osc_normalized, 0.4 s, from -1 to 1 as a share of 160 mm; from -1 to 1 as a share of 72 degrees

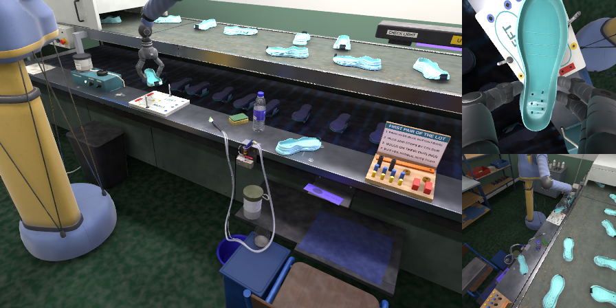R 434 -523 911, 1 1 -100, -48 88 1, 58, tips 0 -40 169, 15 40 172, -15 40 172. Base. Camera -1387 -1118 1562, 83 4 -55, 6 -100 1

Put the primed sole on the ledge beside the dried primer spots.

[0.262, 0.611, -0.002, -0.001, 0.002, -0.174, 0.43, 0.000, 0.000, 0.000, 0.000, 0.000, 0.000, 0.000, 0.000, 0.000, 0.000, 0.000, 0.000]
